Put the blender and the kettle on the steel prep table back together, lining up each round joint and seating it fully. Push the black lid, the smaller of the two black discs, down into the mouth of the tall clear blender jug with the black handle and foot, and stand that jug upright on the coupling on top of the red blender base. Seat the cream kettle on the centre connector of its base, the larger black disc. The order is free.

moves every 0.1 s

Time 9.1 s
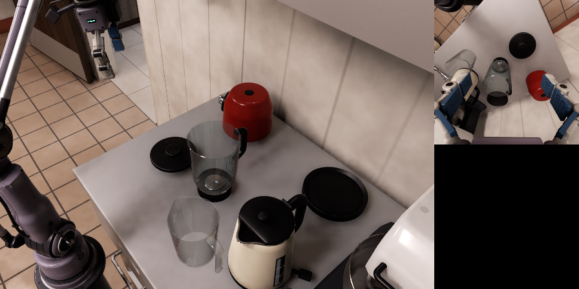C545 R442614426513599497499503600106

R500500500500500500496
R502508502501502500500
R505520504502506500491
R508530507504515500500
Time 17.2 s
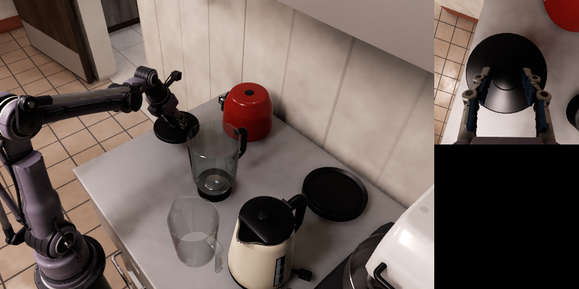C545 R466691464521592533584500446049

R502491497
R504479494
R507466489500499500500
R509456486
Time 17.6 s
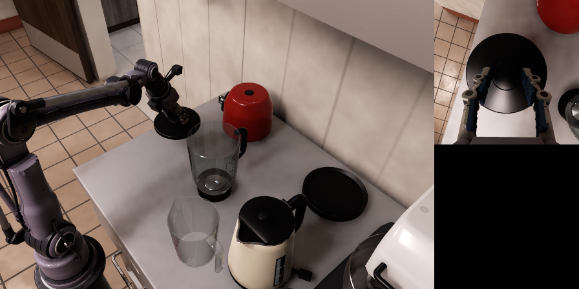C545 R467685463521592532584500446049

R510452484
R511452483500499499500
R512452481500498499500
R513453480
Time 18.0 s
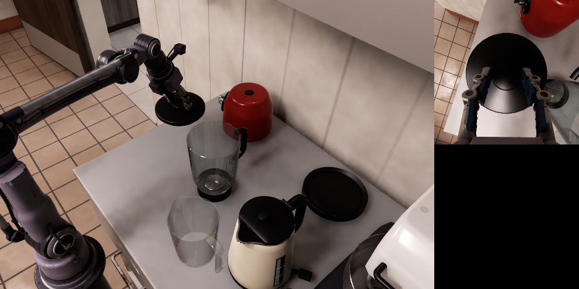C545 R472661454520592533585500448049

R515455478500499500500
R516458474500499500500
R520468468
R524479463500499499500
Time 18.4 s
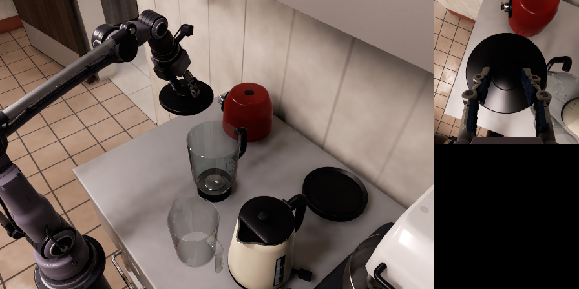C545 R479644443520592533586500449049

R527491458500498499500
R527500457
R525506459500499500500
R523508462
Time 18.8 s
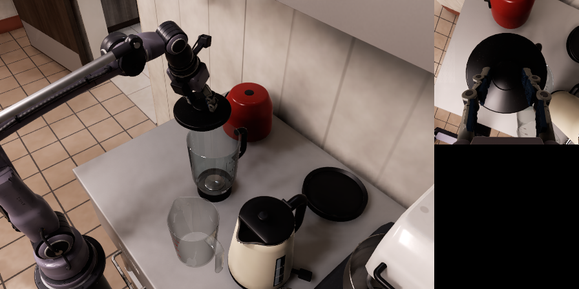C545 R491642425519592534587500452049

R518509471
R513511480
R508510489
R503508495
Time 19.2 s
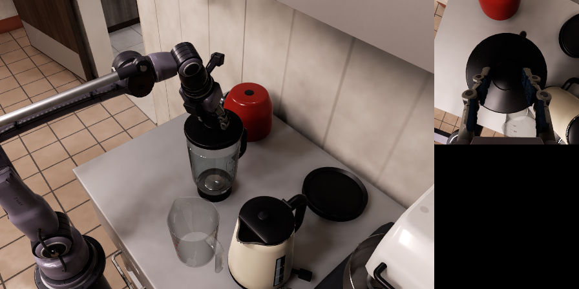C545 R497647415519592534588500452049

R501504498
hold
hold
hold
R499506500
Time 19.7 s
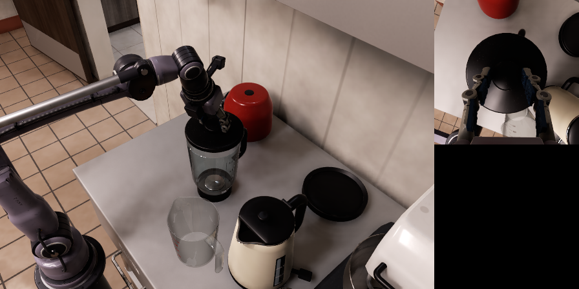C545 R497648414519592534587500452049

R498512500
R499512500
R500509500499500500500
R500508500
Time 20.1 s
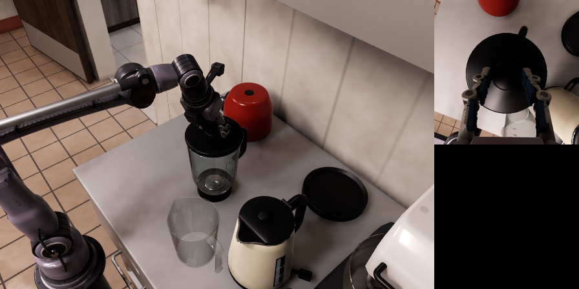C545 R497653414519592534588500452049

R500507500
R500506500
R500506500
hold
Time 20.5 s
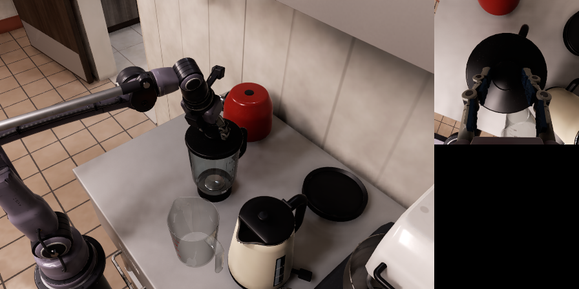C545 R497654414519592534588500452049

hold
R500503500499500500519
R500501500
hold
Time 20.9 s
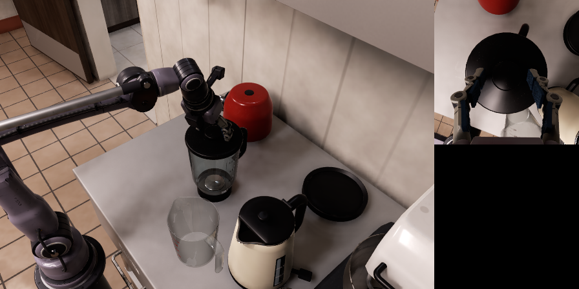C545 R497655415519592533588500452068

hold
R500499500
hold
hold
hold
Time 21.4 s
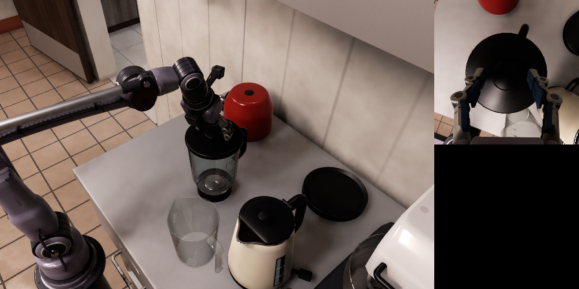C545 R497654415519592533588500452068

R499491498
R499482495500498500491
R505478490501491503500
R515480487501483505481
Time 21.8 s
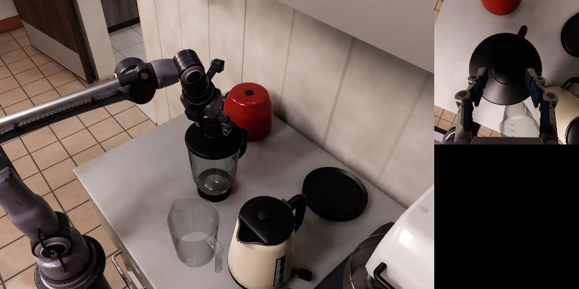C545 R497648412515593535590501457059

R530491492502477506500
R541504500504473507486
R545510504507472506500
R544511505509473504496
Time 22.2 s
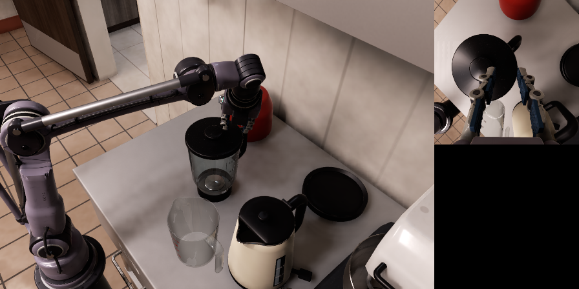C545 R513647411491590542599512494035

R541516507511473503500
R538524509513472502500
R527534510516472501500
R513541511518473500500
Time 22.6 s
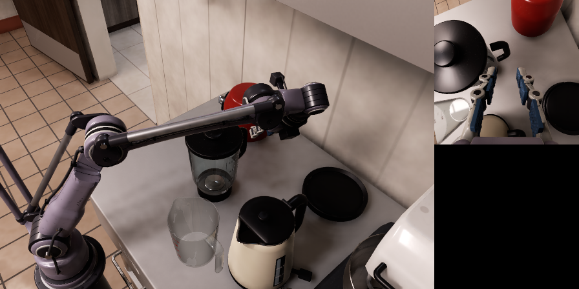C545 R528657415468580551592512538034

R502539512517477499500
R495531513513484499500
R492522512508490499500
R493514510
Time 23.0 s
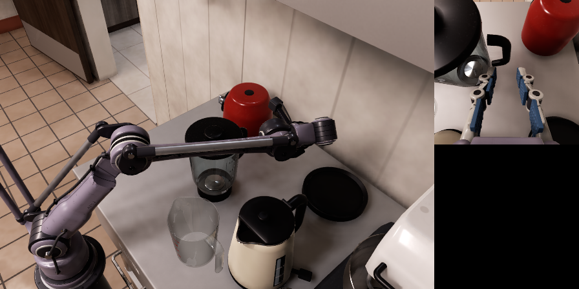C545 R527671420455570556578501562034

R496507506501499500500
hold
hold
hold
hold
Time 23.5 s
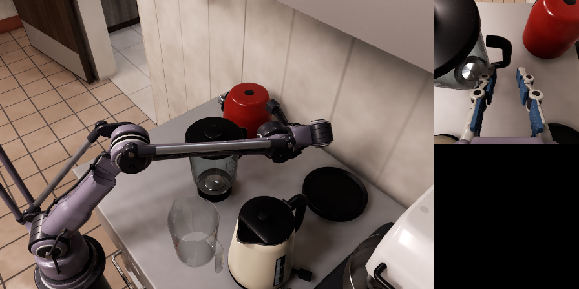C545 R526673421454569556578500563034

R495504506500499499500
R490509513
R487513517
R487515516
